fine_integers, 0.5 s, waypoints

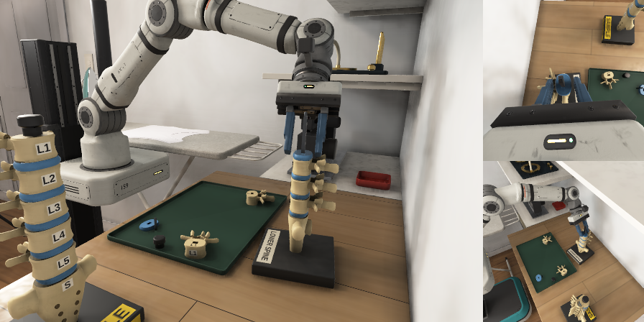R 749 -179 1039, 11 -58 -81, -98 -18 0, 41. Camera 875 -694 1163, -41 87 -28, 90 43 1
74852,-17876,103894,20425,-17054,6658,4055

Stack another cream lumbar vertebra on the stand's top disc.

72581,-12641,107736,22343,-14645,7392,5421
